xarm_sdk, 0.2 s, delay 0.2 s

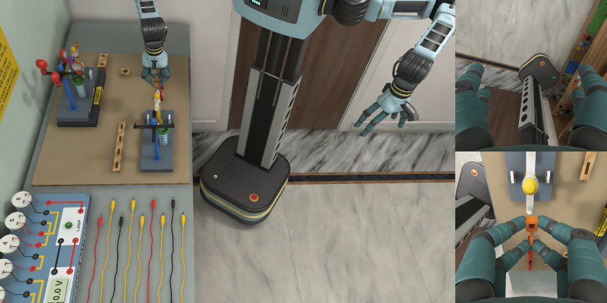R 383 -272 204, -6 -5 -100, 58 -82 0, 8, tips 18 -11 130, 19 13 130, -19 8 131, -19 -7 131. L 252 470 324, 0 0 -100, 77 -64 0, 112, tips 19 66 131, 19 -66 131, -19 -66 131, -19 66 131. Base. Camera 1180 408 1139, -56 -26 -79, -51 85 8
right.set_servo_cartesian([383.1, -272.2, 203.5, 179.8, 4.4, 35.4])
right.set_gripper_position(62)
right.move_thumb(18.2, -11.2, 130.2)
right.move_index(18.6, 13.1, 130.4)
right.move_middle(-18.6, 7.5, 130.9)
right.move_ring(-18.6, -6.8, 130.5)
left.set_servo_cartesian([251.9, 470.0, 323.8, 179.9, 0.2, 49.9])
left.set_gripper_position(850)
left.move_thumb(18.6, 66.1, 131.0)
left.move_index(18.6, -66.1, 131.0)
left.move_middle(-18.6, -66.1, 131.0)
left.move_ring(-18.6, 66.1, 131.0)
base.move(0.0, 0.0, 0.0)

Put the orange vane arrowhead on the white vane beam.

right.set_servo_cartesian([380.4, -270.2, 178.7, 178.8, 4.0, 34.2])
right.set_gripper_position(0)
right.move_thumb(18.2, 2.2, 124.0)
right.move_index(18.6, -7.3, 120.8)
right.move_middle(-18.6, -14.3, 118.7)
right.move_ring(-18.6, 13.0, 118.7)
left.set_servo_cartesian([251.5, 469.8, 324.0, 179.9, 0.2, 49.9])
